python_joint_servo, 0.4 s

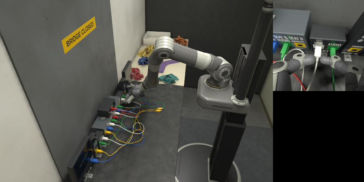R joints -27 60 -34 120 140 57 -63, 690 -14 50, 74 9 -67, 9 -100 -3, 9, tips 0 -20 158, 30 125 156, 0 13 160, -30 126 155. Torso joints 869. Camera 225 1206 1047, 24 -78 -58, -96 -27 -3
arm.servo_j([-0.468, 1.041, -0.601, 2.087, 2.439, 0.990, -1.094])
arm.gripper.move(0.009)
arm.move_thumb(0.000, -0.020, 0.158)
arm.move_index(0.030, 0.125, 0.156)
arm.move_middle(0.000, 0.013, 0.160)
arm.move_ring(-0.030, 0.126, 0.155)
torso.move(0.869)

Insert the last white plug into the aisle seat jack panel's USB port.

arm.servo_j([-0.470, 1.028, -0.605, 2.108, 2.427, 1.005, -1.102])
arm.gripper.move(0.024)
arm.move_thumb(0.000, -0.026, 0.158)
arm.move_index(0.030, 0.124, 0.157)
arm.move_middle(0.000, 0.024, 0.161)
arm.move_ring(-0.030, 0.126, 0.156)
